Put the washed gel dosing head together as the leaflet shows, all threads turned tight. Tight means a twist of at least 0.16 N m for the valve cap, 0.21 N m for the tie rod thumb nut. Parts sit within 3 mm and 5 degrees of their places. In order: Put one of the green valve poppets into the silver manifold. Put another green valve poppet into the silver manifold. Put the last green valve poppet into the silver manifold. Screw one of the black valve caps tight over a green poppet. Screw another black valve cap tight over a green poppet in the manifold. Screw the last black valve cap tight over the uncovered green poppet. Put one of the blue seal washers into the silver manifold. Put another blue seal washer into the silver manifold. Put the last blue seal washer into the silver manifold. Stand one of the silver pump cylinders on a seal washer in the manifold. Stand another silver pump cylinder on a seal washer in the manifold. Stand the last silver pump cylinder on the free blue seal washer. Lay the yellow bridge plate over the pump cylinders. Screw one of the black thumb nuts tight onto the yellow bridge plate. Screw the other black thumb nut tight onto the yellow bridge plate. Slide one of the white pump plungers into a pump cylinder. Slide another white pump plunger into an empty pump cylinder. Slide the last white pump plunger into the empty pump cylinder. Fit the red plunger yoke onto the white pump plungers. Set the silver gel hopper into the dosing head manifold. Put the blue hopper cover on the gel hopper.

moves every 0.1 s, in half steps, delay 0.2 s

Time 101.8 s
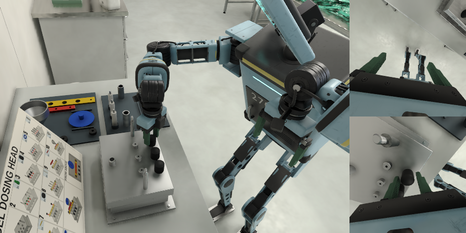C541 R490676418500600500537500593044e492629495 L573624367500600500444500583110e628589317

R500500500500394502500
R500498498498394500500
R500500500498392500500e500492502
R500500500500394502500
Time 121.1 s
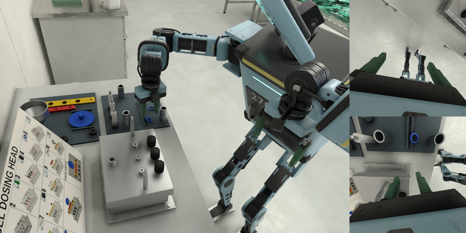C541 R486671453500600499585500552043e497626529 L573624367500600500444500583110e628589317

R486522607500504502500
R486522607500504500500
R486524607500504500500
R487526605500504500500
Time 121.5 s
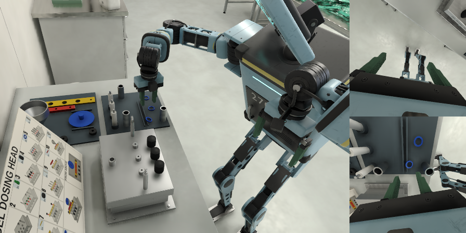C541 R483676476500600500587500549043e509623549 L573624368500600500444500583110e628589317

R487530605502504500500
R485536605502506500500
R485542601
R487546585500504500500e542486534
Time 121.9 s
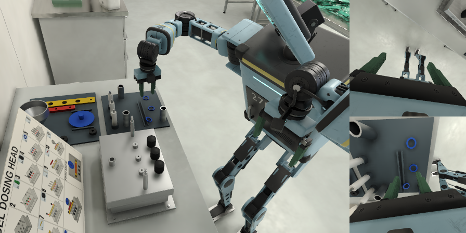C541 R480682499500600500589500547043e522618563 L573624368500600500443500583110e628589317

R492548561
R495542538
R498532518
R498522504
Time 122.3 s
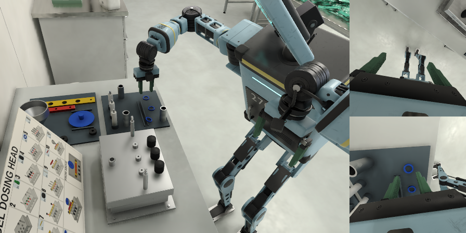C541 R478693514500600500589500545043e529615568 L573624368500600500443500583110e628590317

R500514498
R500506498
hold
hold
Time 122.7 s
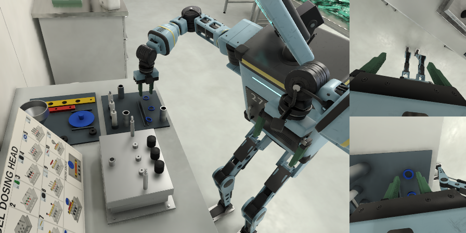C541 R478695514500600500589500545043e528616568 L573624367500600500443500583110e628590317

R502504498500516500500
R504512497500528500500
R502520496500520500500
R500526498
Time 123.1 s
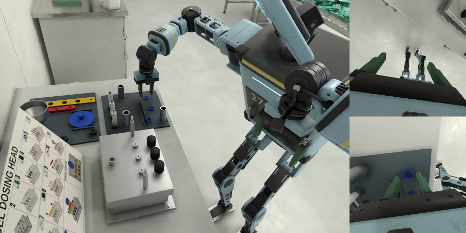C541 R479696513500600500594500535043e528616567 L573624368500600500444500583110e628590317

R500524500
R500518502
hold
hold
